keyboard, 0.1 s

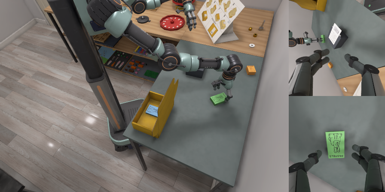R 345 885 623, 0 100 0, -32 0 95, 77, tips 0 -47 146, 12 46 147, -12 46 147. L 228 736 1066, 13 67 -73, -12 74 66, 38, tips 0 28 145, 12 -27 147, -12 -27 147. Base. Camera 1764, -9 81 58, 99 11 0

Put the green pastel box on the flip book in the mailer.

R> a1 f6 i1 l1
